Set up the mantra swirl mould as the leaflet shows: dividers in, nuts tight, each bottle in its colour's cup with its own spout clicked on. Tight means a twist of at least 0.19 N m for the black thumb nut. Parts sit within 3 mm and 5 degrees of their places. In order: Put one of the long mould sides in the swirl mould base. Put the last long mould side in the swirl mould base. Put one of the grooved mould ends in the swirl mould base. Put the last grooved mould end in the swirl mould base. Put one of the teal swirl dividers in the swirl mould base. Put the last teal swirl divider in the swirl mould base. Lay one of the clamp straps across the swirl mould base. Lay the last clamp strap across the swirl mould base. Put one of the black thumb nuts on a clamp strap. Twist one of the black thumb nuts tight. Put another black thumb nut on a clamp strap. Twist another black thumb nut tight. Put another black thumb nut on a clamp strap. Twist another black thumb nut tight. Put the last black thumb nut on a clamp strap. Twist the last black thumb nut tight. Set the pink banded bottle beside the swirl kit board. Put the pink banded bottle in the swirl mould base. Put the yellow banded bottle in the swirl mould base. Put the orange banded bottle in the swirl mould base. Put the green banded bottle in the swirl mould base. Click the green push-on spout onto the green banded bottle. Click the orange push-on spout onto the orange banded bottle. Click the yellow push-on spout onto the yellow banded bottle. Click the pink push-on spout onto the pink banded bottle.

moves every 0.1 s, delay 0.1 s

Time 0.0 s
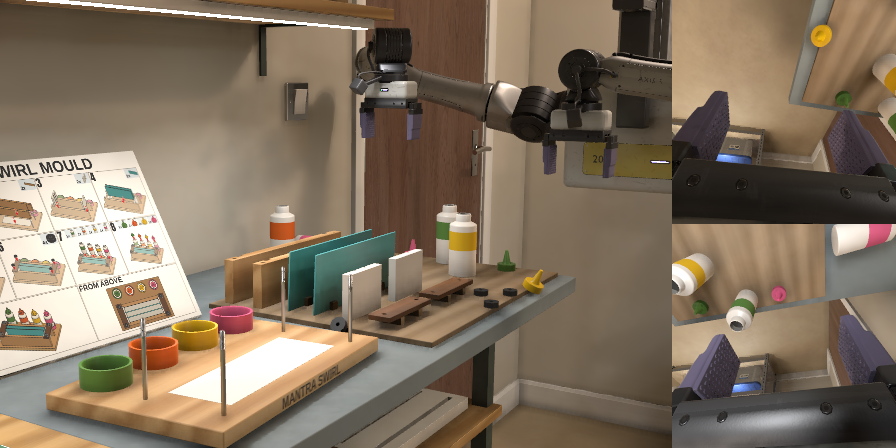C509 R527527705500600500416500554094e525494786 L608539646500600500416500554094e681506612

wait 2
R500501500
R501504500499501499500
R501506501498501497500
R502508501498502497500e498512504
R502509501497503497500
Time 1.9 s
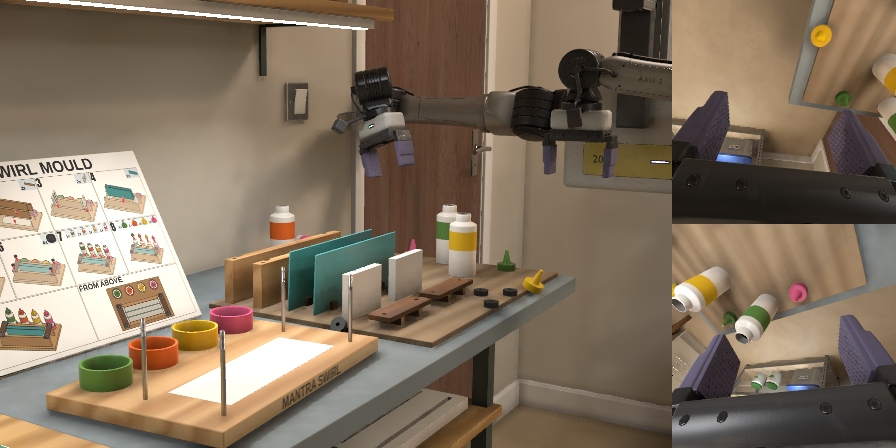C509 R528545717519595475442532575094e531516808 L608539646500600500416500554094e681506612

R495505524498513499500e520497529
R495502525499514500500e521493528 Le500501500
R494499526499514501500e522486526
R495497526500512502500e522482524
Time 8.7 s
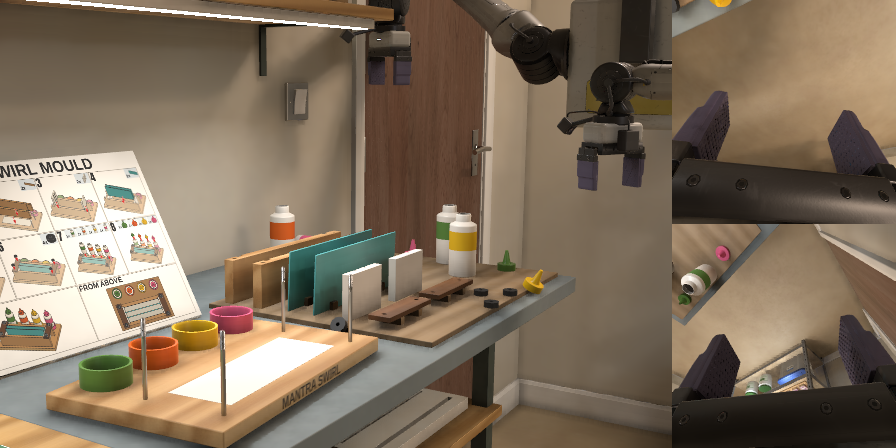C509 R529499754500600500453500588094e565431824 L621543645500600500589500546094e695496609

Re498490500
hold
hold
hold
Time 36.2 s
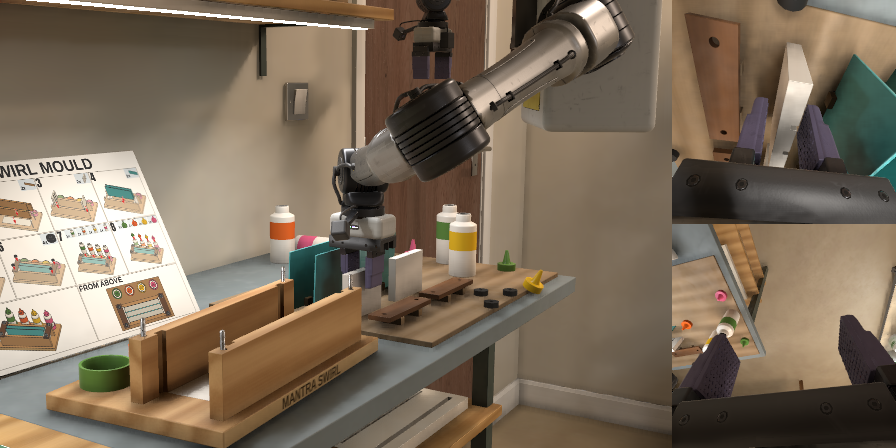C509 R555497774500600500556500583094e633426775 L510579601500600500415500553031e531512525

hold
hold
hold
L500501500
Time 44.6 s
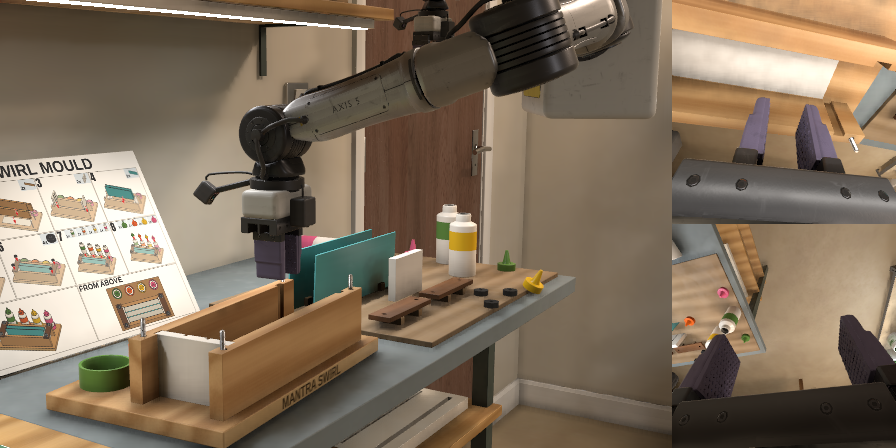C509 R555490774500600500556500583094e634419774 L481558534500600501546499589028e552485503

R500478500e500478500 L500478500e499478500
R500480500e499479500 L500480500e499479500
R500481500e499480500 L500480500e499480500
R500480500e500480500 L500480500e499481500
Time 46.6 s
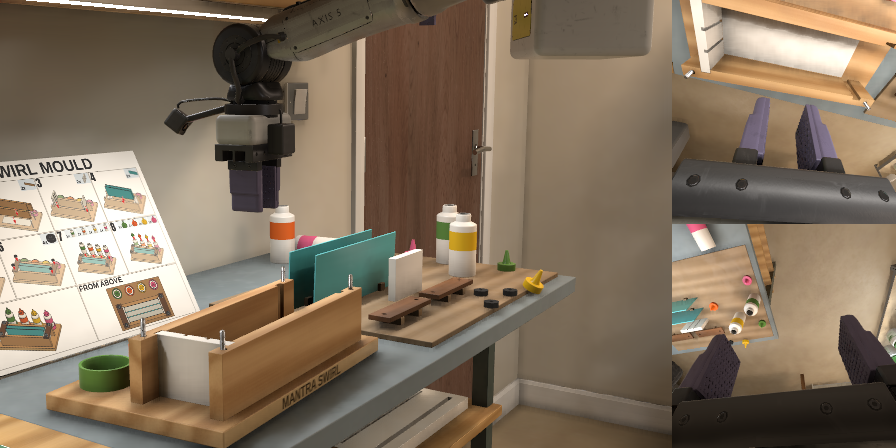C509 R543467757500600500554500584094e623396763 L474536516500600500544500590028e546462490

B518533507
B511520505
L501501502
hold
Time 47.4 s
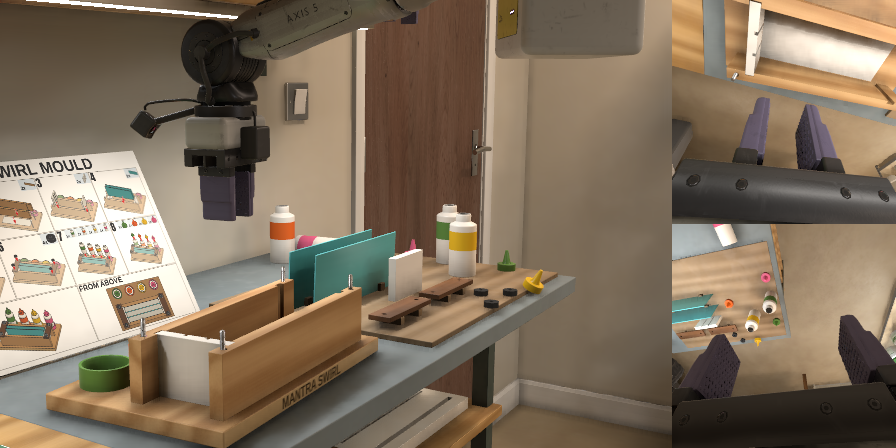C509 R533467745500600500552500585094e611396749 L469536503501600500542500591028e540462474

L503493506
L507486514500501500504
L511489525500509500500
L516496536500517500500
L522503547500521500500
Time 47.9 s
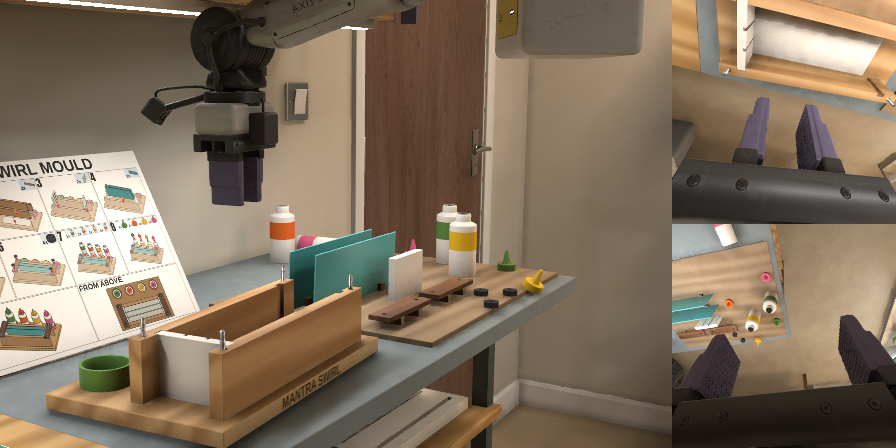C509 R533467745500600500552500585094e611396749 L471532509500600500547500588032e541461474

L525508554500522500500
L526510556501522500500
L527509557501522499500e480509512
L527509557500522499500
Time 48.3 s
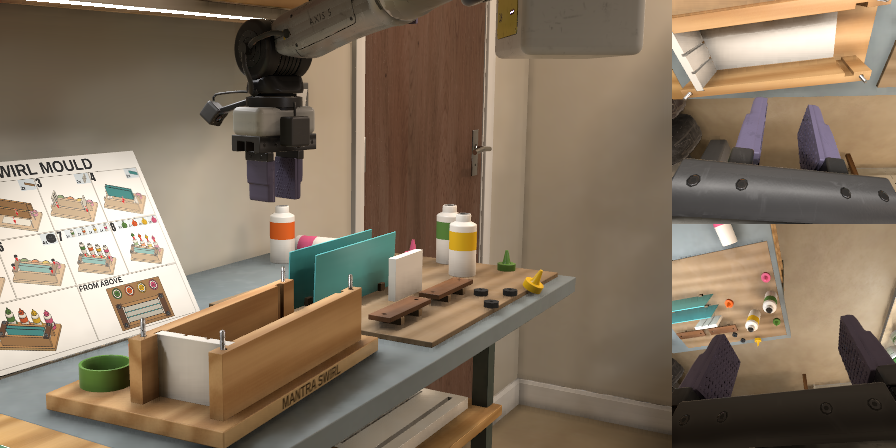C509 R533467745500600500552500585094e611396749 L482535531500600500573500568032e537464476

L526509558500522500500
L527510557500522500500
L527510557500522500500
L527510557501522500500
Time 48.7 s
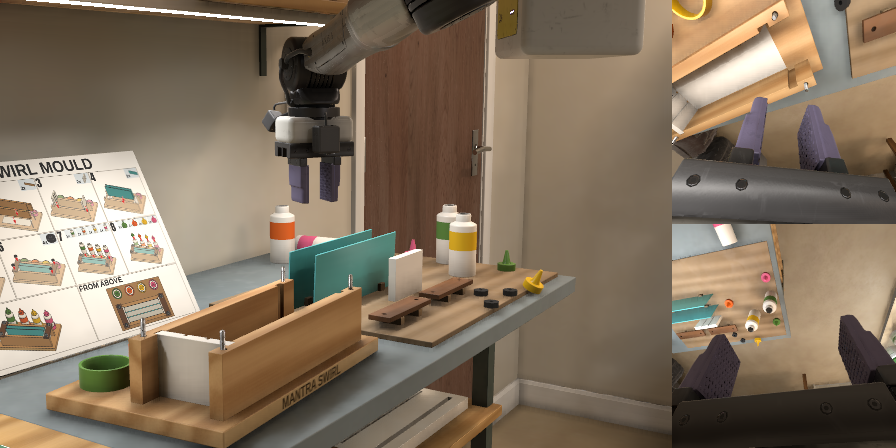C509 R533467745500600500552500585094e611396749 L494539556500600499592500540032e526471484

L527510557501523500500e466520540
L527510557500523499500
L526509557500522500500
L527510557500522500500
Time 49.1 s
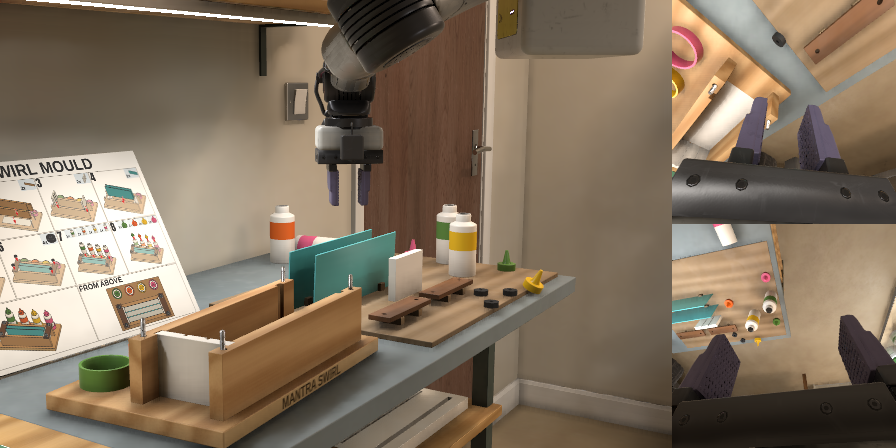C509 R533467745500600500552500585094e611396749 L506543582500600500600500506032e511481502

L527509558501522500500
L526509557501522500500
L526510556500522500500
L523510551500522500500e488511560
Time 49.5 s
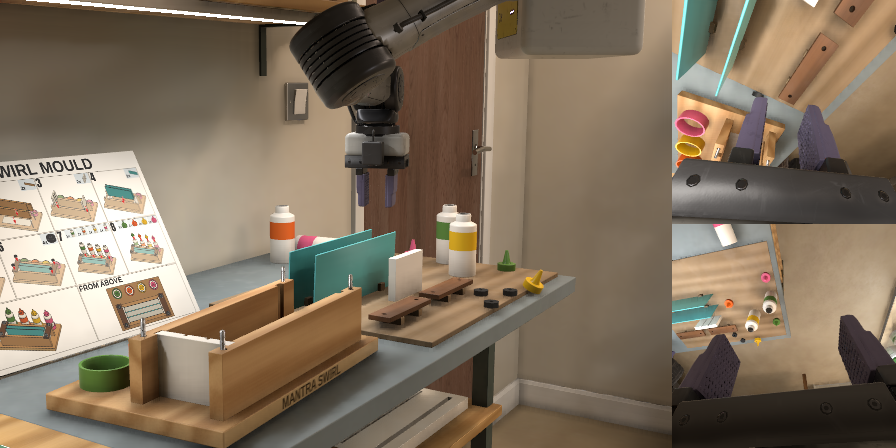C509 R533467745500600500552500585094e611396749 L517547607500600500596500473032e500491527

L520511543500520500500e493508552
L515520530500513500500e501512536
L510527520e507516521
L505522509e506512509
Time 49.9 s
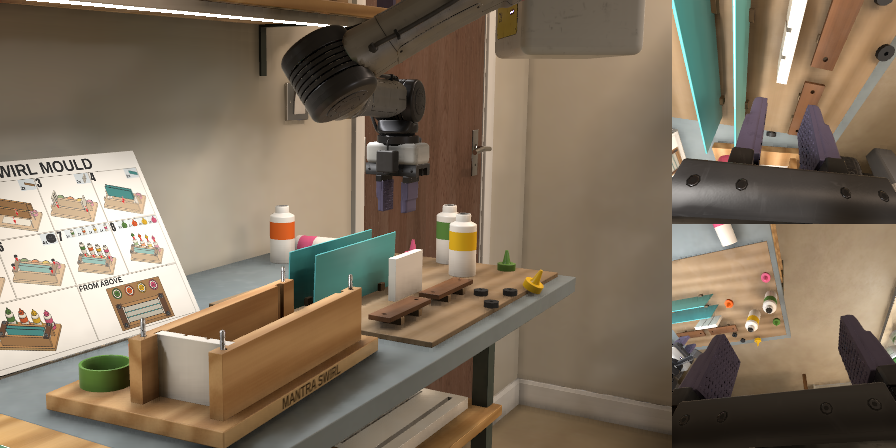C509 R533467745500600500552500585094e611396749 L526554626500600499585500447032e498496550

L501512502
L499504499
hold
hold
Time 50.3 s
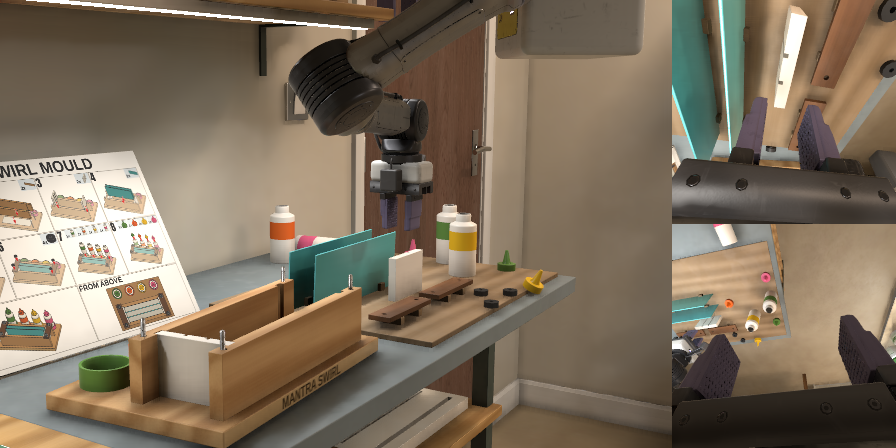C509 R533467745500600500552500585094e611396749 L527560628500600500585500447032e500500553

L503512506
L507524511
L509531512
L506532509
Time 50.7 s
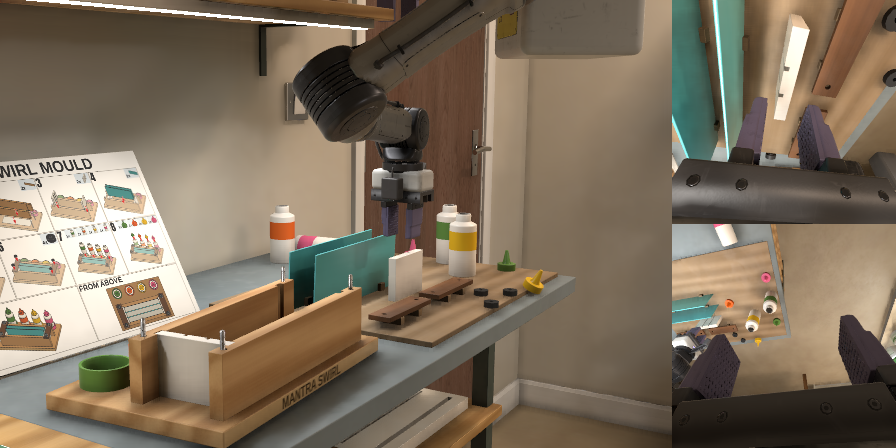C509 R533467745500600500552500585094e611396749 L529565631500600500585500447032e501503555

L503529505
L501523501
L500512499
hold
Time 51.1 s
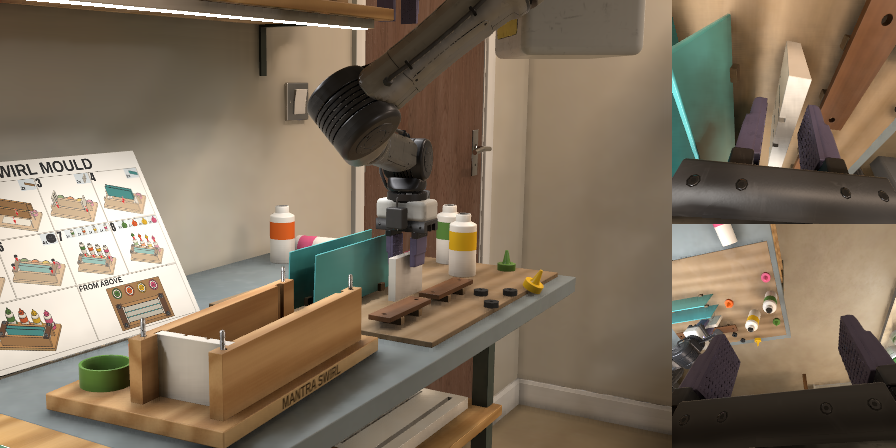C509 R533467745500600500552500585094e611396749 L530578633500600500585500447032e506509559

hold
L499500500500501500475
hold
hold
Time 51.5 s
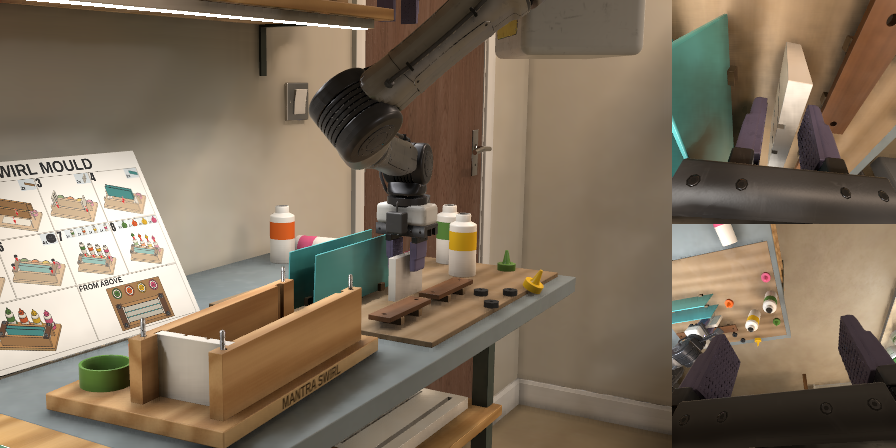C509 R533467745500600500552500585094e611396749 L530579633500600500584500447032e506509559

hold
hold
hold
hold
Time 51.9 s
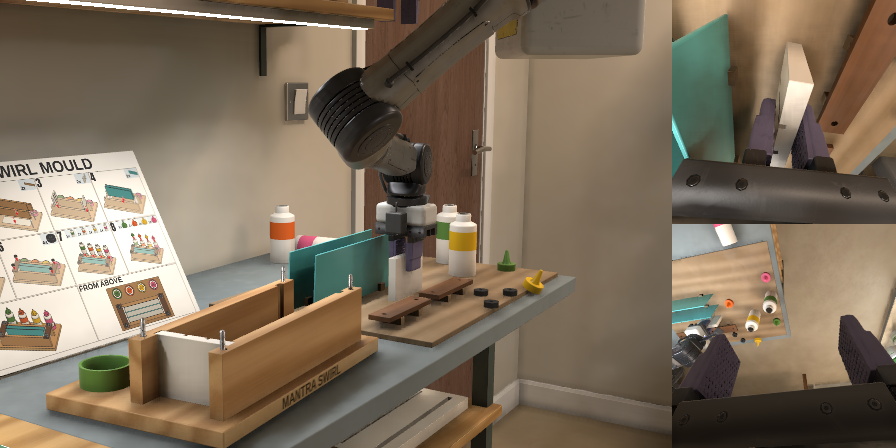C509 R533467745500600500552500585094e611396749 L530579633500600500584500446014e506509559

hold
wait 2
L500496500
L500489499
L496475493500499500500
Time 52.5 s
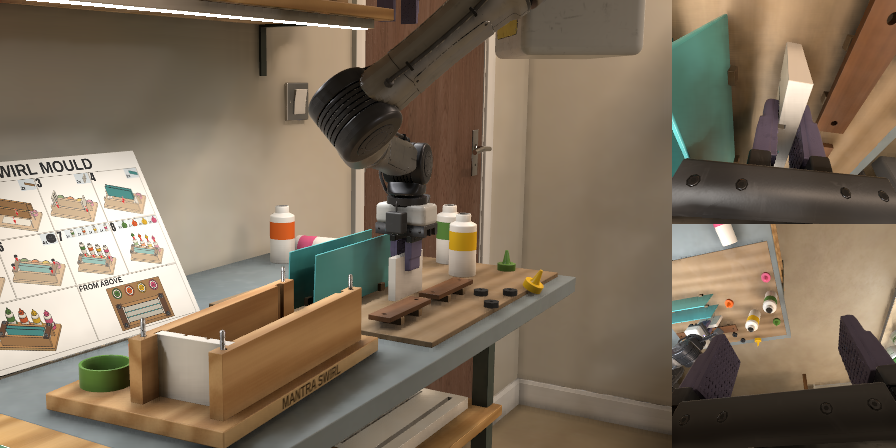C509 R533467745500600500552500585094e611396749 L530578633500600500584500446014e506509559

L491465484500496500500
L486470473500486500500
L483481465500474500500
L479486456500468500500e505491448
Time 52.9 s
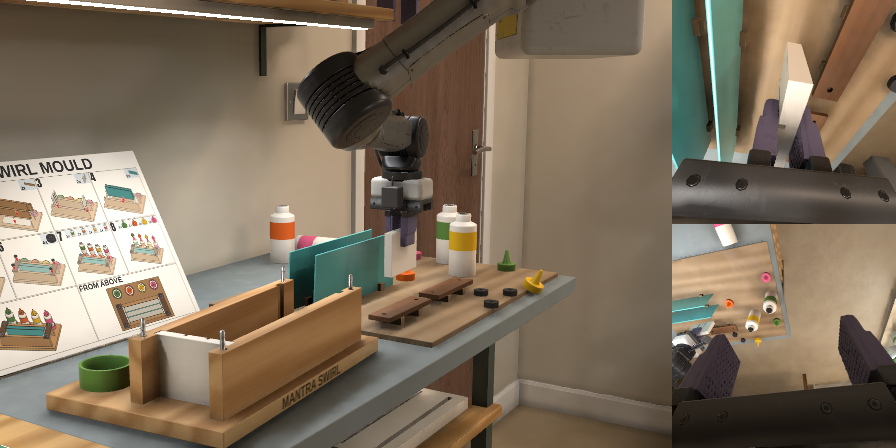C509 R533467745500600500552500585094e611396749 L527566626500600500589500455014e502504550

L475486450500468500500
L473485447500468500500
L474485447500468500500
L474485447500469500500
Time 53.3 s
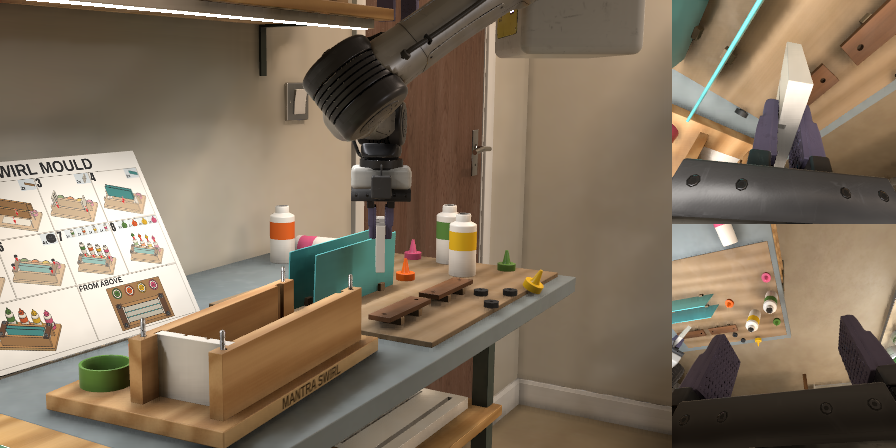C509 R533467745500600500552500585094e611396749 L516559605500600500600500502014e506499525

L474485447499469500500
L474485447499468500500e521477454
L473485447500468500500e523475457
L474485448500469500500e525477461
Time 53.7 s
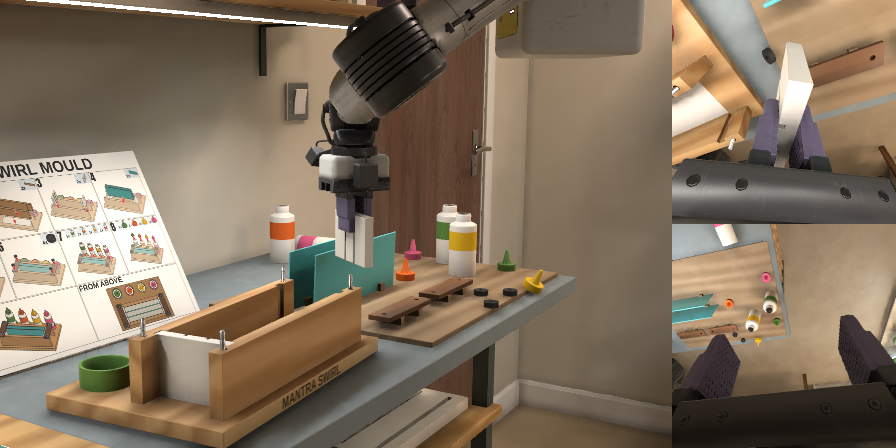C509 R533467745500600500552500585094e611396749 L505553582500600500587500549014e516490503

L475487449500469500500e525478466
L477491453500471500500
L480497461500476500500
L488511477499486500500
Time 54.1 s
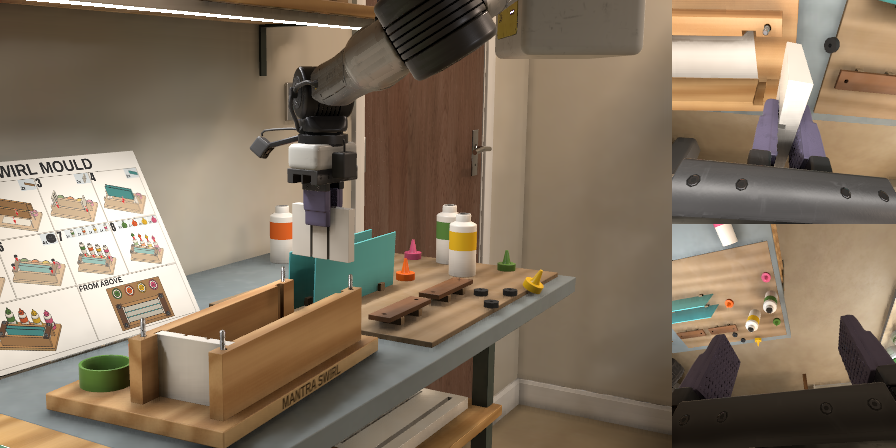C509 R533467745500600500552500585094e611396749 L495548562500600500560500580014e526480487

L496521492
L500519500500500500500
L500510500
L500504500
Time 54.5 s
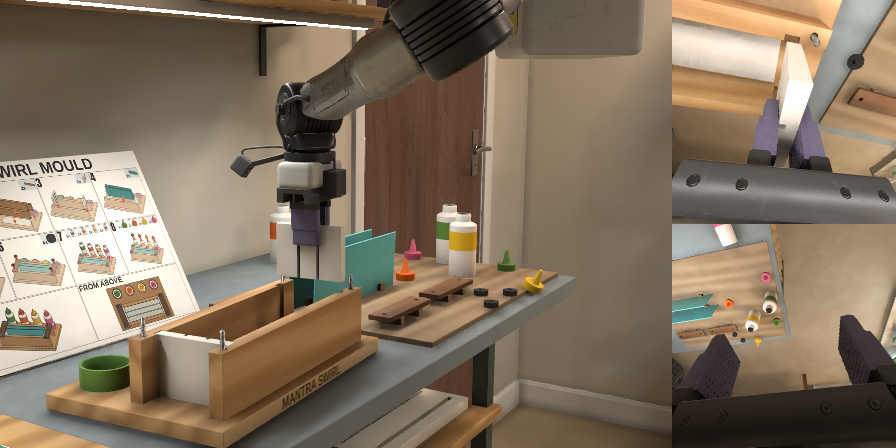C509 R533467745500600500552500585094e611396749 L491554554500600500545500589014e529482486

hold
hold
hold
L500503499
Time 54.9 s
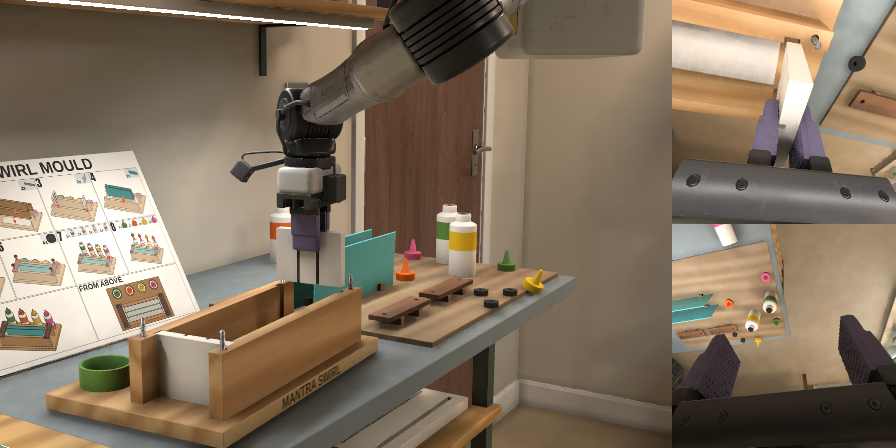C509 R533467745500600500552500585094e611396749 L491555554500600500545500589014e529482486

L499506499
L499507499
L500506500
L500504499
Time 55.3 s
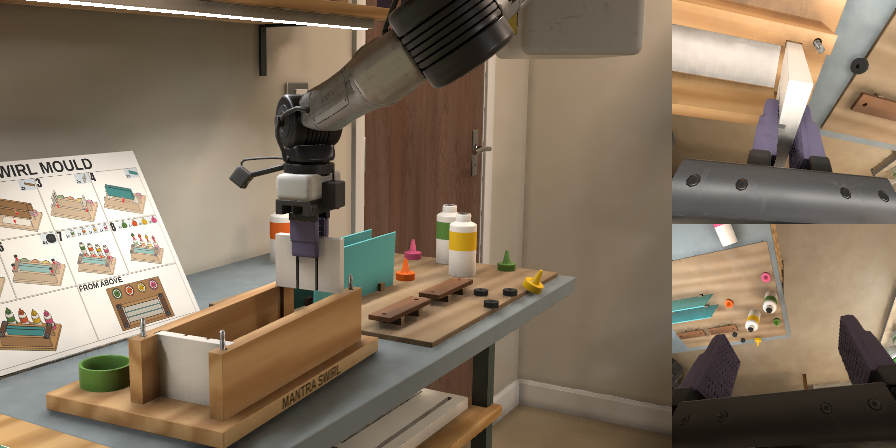C509 R533467745500600500552500585094e611396749 L490557553500600500545500589014e529483487

hold
L500500500
hold
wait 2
L500508500
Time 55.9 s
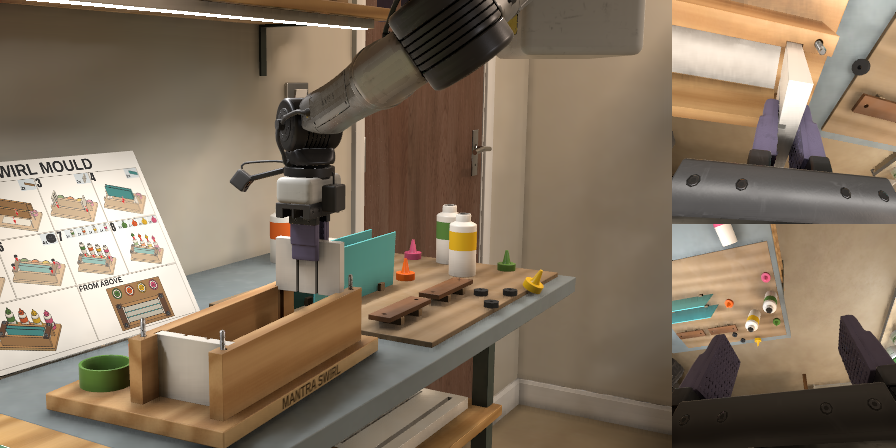C509 R533467745500600500552500585094e611396749 L490558553500600500545500589014e529484487

L500518500
L501525500
L500527500
L500525500
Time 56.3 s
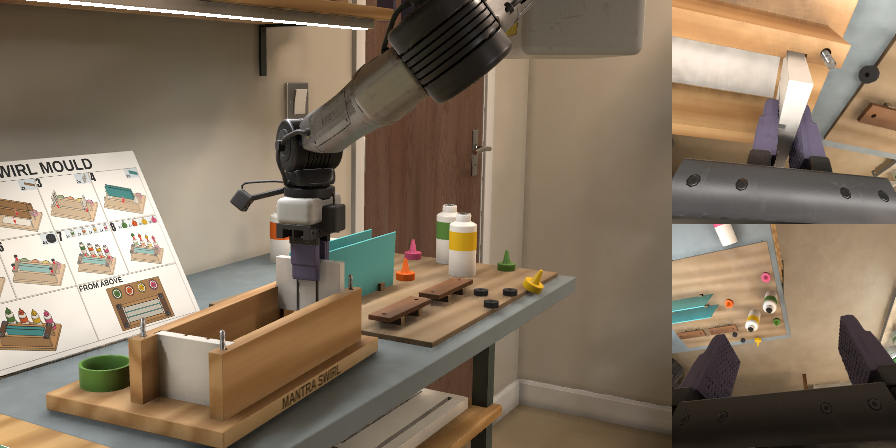C509 R533467745500600500552500585094e611396749 L491565553500600500545500589014e529487489

L500520500500501501514
L500514500e498504504
L500508500500500500500
L499503500
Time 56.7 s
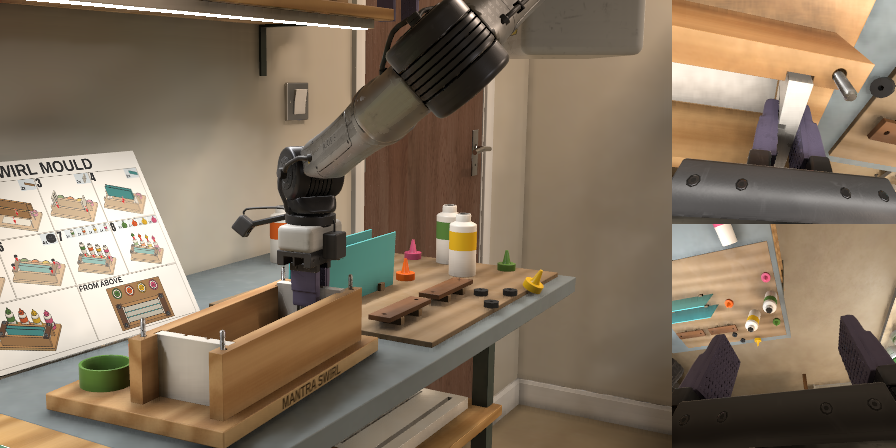C509 R533467745500600500552500585094e611396749 L491575553500600500546500589014e529491491

L500501500
hold
hold
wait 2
L500495500
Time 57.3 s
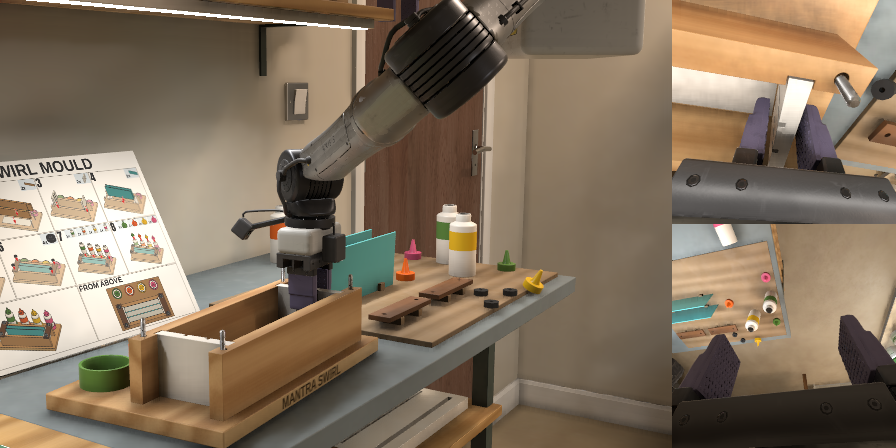C509 R533467745500600500552500585094e611396749 L491575553500600500546500589028e529491491

L500489500
L499482499
L501475502500501500506
L504469513500506500500
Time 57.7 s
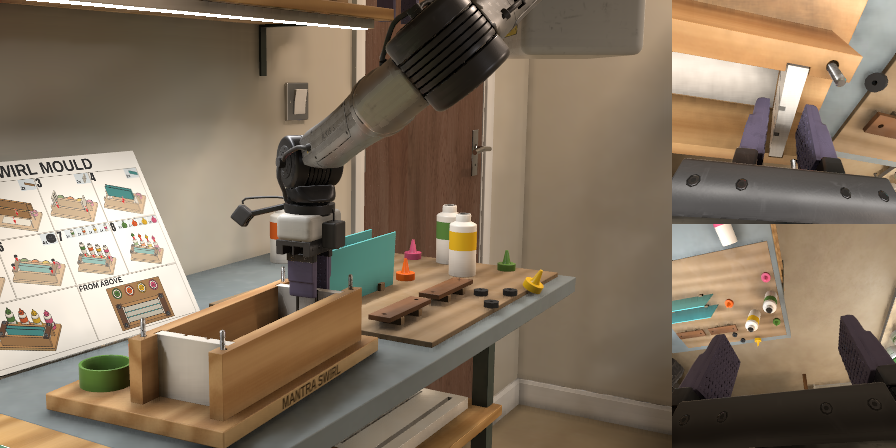C509 R533467745500600500552500585094e611396749 L490569553500600500546500589028e529489490

L507467526500512500500
L510476535500522500500
L512485540500530500500e477501520
L514490545500533499500
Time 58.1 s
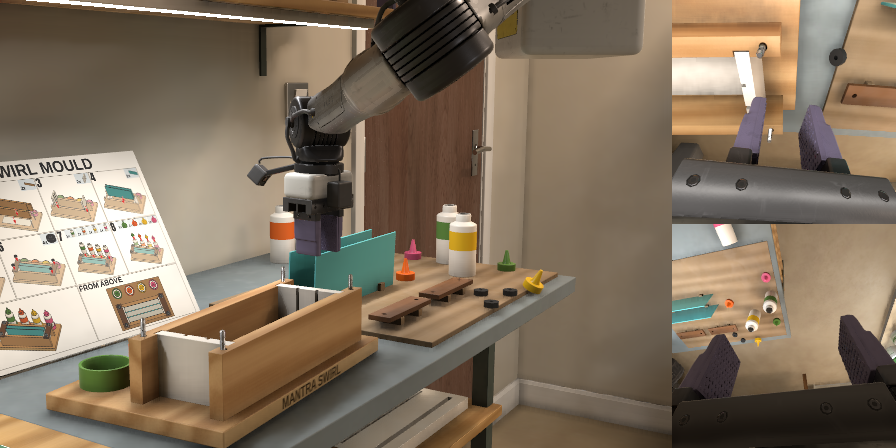C509 R533467745500600500552500585094e611396749 L494557565499600500567500574034e525486492

L514490549500534499500
L515490551500534500500
L515489550500533500500
L515489550500533500500
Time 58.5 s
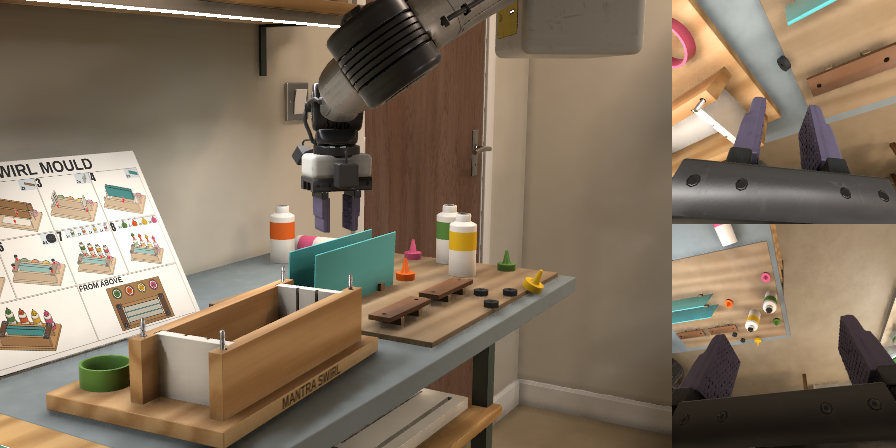C509 R533467745500600500552500585094e611396749 L500553584500600500593500538034e513489505

L515489551500534500500e471500547
L515490551500534500500e473498550
L514490549500533500500e477497550
L513492544500533499500e481495546
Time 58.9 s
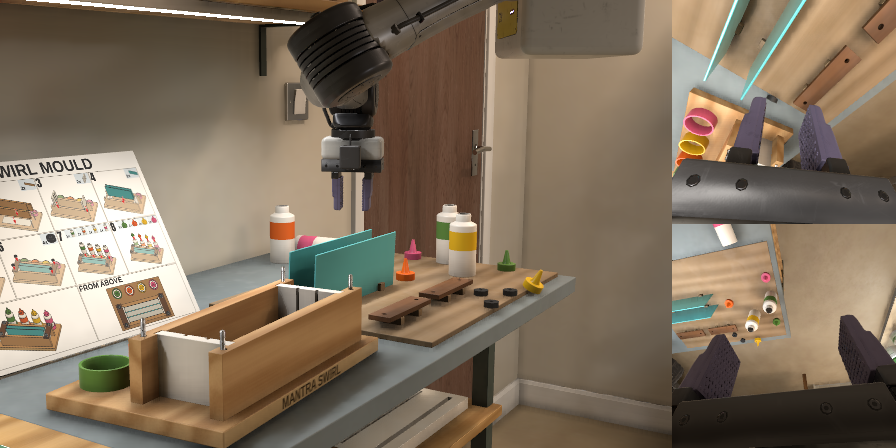C509 R533467745500600500552500585094e611396749 L506548606499600500599501487034e501490526

L511497537500531499500e486495540
L508509527501519500500
L506520518
L504519508500501500500
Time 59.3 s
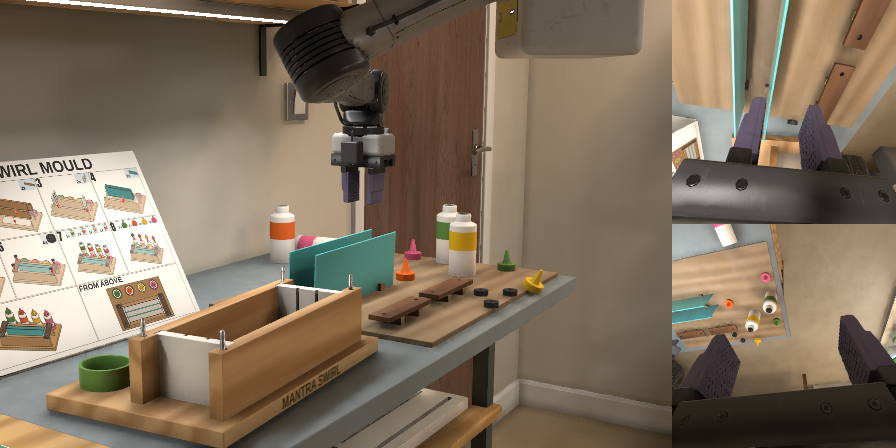C509 R533467745500600500552500585094e611396749 L511549623500600500585500447034e495489543

L500511503
L499504500
hold
hold
